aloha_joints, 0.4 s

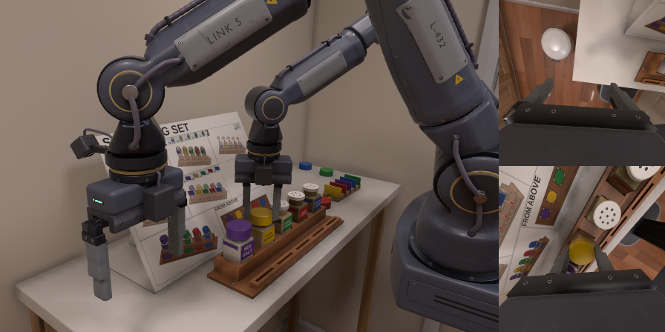R joints -50 65 -8 73 -7 57 108, 423 178 101, 0 0 -100, -84 -55 0, 47. L joints 8 28 -42 87 4 57 -46, 398 516 157, 0 0 -100, 0 -100 0, 110. Torso joints 578. Base. Camera 59 808 427, 51 -81 -29, -84 -54 3
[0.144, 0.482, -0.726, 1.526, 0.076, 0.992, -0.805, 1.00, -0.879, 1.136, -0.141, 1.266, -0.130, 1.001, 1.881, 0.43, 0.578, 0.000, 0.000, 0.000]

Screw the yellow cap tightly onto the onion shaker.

[0.144, 0.481, -0.727, 1.526, 0.076, 0.992, -0.805, 1.00, -0.987, 1.163, -0.333, 1.264, 0.080, 1.003, 2.630, 0.34, 0.578, 0.000, 0.000, 0.000]
